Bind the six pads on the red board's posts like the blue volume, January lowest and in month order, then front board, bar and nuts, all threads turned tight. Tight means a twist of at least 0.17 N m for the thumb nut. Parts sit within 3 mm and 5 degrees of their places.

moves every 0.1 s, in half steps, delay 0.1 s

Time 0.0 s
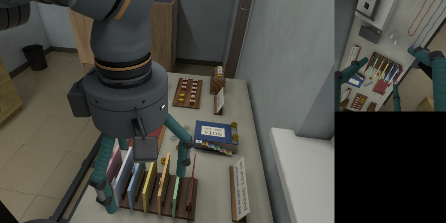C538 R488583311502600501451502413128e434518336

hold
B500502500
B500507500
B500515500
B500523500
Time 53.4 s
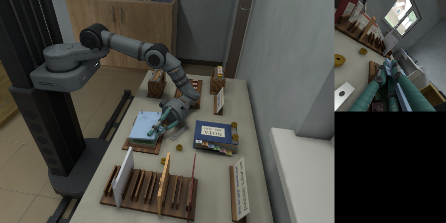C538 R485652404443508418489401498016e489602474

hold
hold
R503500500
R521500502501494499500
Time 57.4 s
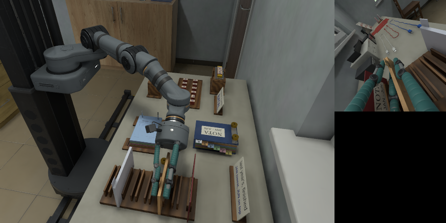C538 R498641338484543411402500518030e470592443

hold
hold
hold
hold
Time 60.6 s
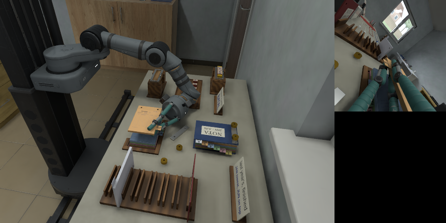C538 R485645404443500418500400500014e490600474

R498506504
R499510501500500497500
R500512500499500493500
R500518500499500487500
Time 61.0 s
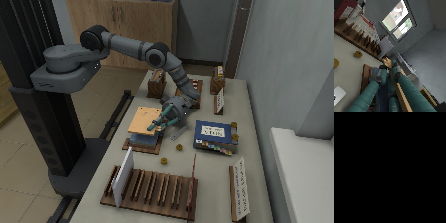C538 R485647405442501418498400500014e490601474

R500520500498500483500
R499512501
R500504500500500497500
hold
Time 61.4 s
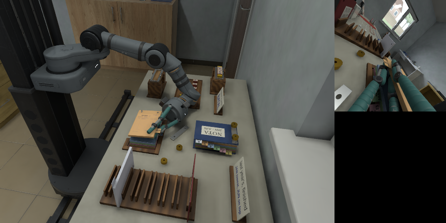C538 R485650405442505419490401501014e489602475

hold
R500500500500500500510
R500500500500500500507
hold
hold
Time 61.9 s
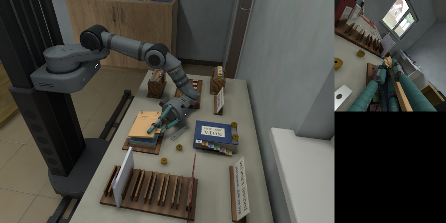C538 R485650405442505418489401501021e489602475

R503500503
R519500515503500497500
R539502527507500493500
R551504534516500488500
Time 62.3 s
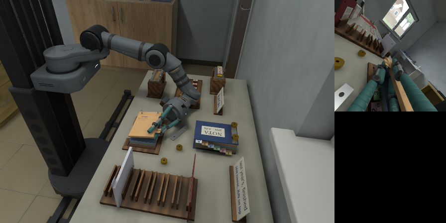C538 R486650406442506418489401501021e490602475

R551500534523500484500
R544478530520500487500
R532452517512500486500
R504442480498502472500
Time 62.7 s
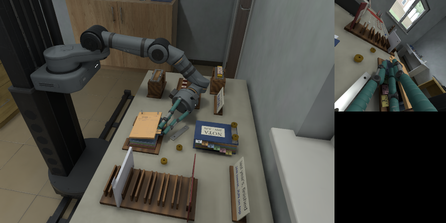C538 R498647414444524421478403486021e492593480

R471442445487504454500e473386476
R453452426482506446500
R452464422482506443500
R453468423484506441500
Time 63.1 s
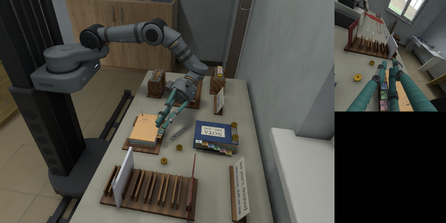C538 R493636404451534420451413494021e485575476

R455466425484506441500
R455466422482508443500
R456466421482508443500e430462478
R457466422482506443500
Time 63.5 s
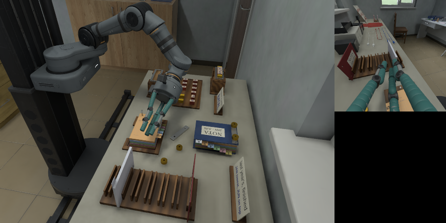C538 R483629386464542417418443507021e471560470

R455464422482506443500
R455474414483506447500
R459484409486504453500
R472500420490502469500
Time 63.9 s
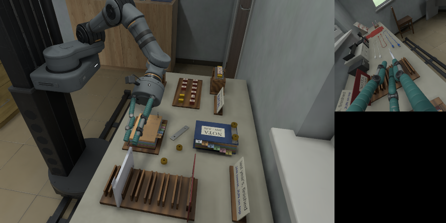C538 R472622365480544412402488517021e452554462

R482512437493502484500
R494512464497500494500
hold
hold
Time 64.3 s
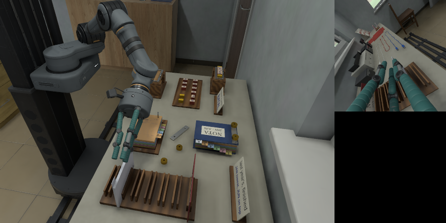C538 R469623354484543411402500518021e451557457

hold
hold
hold
R498522486500500500509
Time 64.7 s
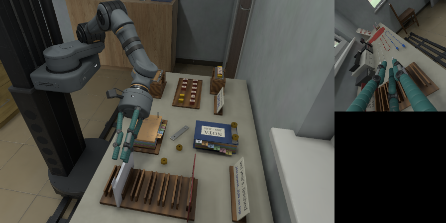C538 R469623354484543411402500518021e450557457

R494544470
R492562459
R493564457499500499500
R496558463
